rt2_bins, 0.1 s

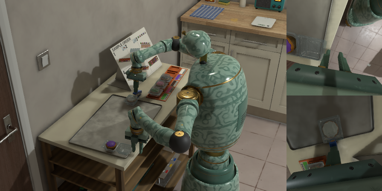R 536 -45 63, -1 16 -99, 100 5 0, 0. L 278 427 36, 1 -1 -100, -99 -11 0, 26. Base. Camera -430 1733 1275, 39 -76 -53, -89 -45 -1

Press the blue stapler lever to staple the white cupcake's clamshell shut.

0 128 130 124 128 128 128 255 130 128 127 128 128 128 194 128 128 128
